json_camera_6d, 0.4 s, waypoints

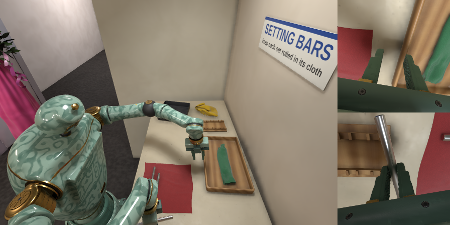R -64 417 643, 5 82 58, -19 -56 81, 14. L 156 233 875, 18 81 55, 98 -9 -19, 35. Base. Camera 786, -5 -82 -57
{"right": {"position": [-0.064, 0.417, 0.643], "rotation": [-0.981, 0.147, -0.123, -0.186, -0.560, 0.807], "gripper": 0.014}, "left": {"position": [0.156, 0.233, 0.875], "rotation": [0.102, -0.574, 0.812, 0.978, -0.092, -0.188], "gripper": 0.035}, "base": [0.000, 0.000, 0.000]}

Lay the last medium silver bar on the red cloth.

{"right": {"position": [-0.054, 0.374, 0.698], "rotation": [-0.770, 0.398, -0.499, -0.637, -0.415, 0.650], "gripper": 0.009}, "left": {"position": [0.156, 0.232, 0.875], "rotation": [0.102, -0.573, 0.813, 0.978, -0.093, -0.188], "gripper": 0.035}, "base": [0.000, 0.000, 0.000]}
